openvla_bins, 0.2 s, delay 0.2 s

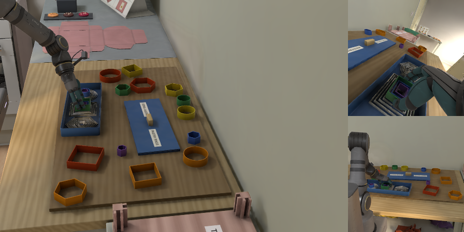R -324 -49 1571, 34 79 51, 12 50 -86, 47, tips 12 10 104, 18 69 105, 4 69 105. Base. Camera 1661, 3 -87 -50

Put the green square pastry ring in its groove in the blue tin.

128 129 129 128 128 128 101 128 128 128 128 128 128 128 128 128 128 128 128
